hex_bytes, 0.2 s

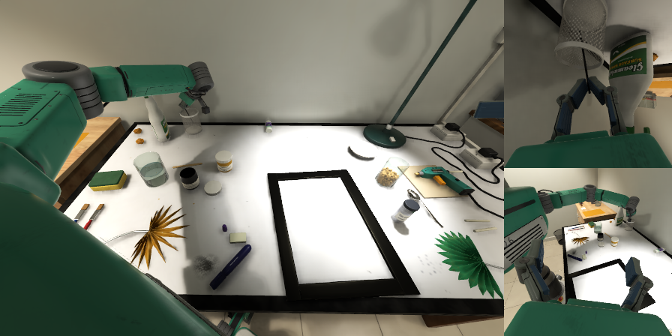R 313 114 193, -95 21 24, 29 28 92, 116. L -290 365 750, -55 67 50, -45 26 -85, 4. Base. Camera 1256, 0 71 71, 100 0 0

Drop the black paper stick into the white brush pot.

8008008008008008000008B4803894800800800FF9800800800
